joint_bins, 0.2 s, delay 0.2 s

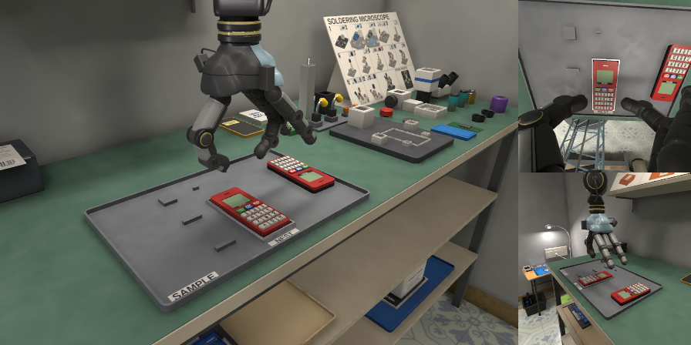R joints 43 66 -1 113 17 2 52, 443 -366 103, 0 0 -100, -36 -93 0, 54, tips 0 -40 163, 30 125 157, 0 38 165, -30 125 157. Torso joints 851. Camera 170 102 345, 41 -80 -44, -89 -46 0

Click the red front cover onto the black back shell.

done
